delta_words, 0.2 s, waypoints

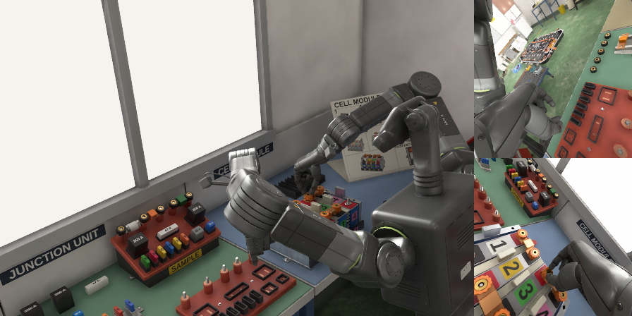R 155 736 1342, 0 100 -1, -94 0 35, 0, tips 14 35 124, 16 58 125, 6 43 74, -10 40 66, -21 39 59. L -20 720 1011, 0 100 0, -17 0 99, 20, tips 15 -22 124, 15 -71 126, 7 -43 74, -10 -40 66, -22 -39 59. Base. Camera 1724, -3 41 91, 100 8 0

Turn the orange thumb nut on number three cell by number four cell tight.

R down 5 cw 30 tipright 1 open 1t503500500i499502501m500500500r500500500l500500500 L right 0 tipaway 0 open 1t500500500i500500500m500500500r500500500l501500499 B500500500
